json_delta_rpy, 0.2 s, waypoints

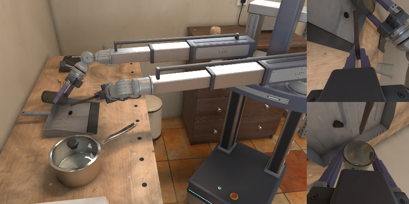R 768 -699 89, 72 -16 -68, 66 47 59, 60. L 663 -547 121, -10 -83 -54, -16 -53 84, 11. Camera 1253 237 757, -64 -51 -58, -62 79 0

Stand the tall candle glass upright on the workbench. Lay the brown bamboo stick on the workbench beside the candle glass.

{"right": {"position": {"x": -29.5, "y": 6.4, "z": 6.9}, "rotation": {"roll": 7.4, "pitch": -3.3, "yaw": -5.1}, "grip": 0.66}, "left": {"position": {"x": -6.7, "y": 20.5, "z": -8.5}, "rotation": {"roll": 2.0, "pitch": -6.3, "yaw": -3.9}, "grip": 0.00}}
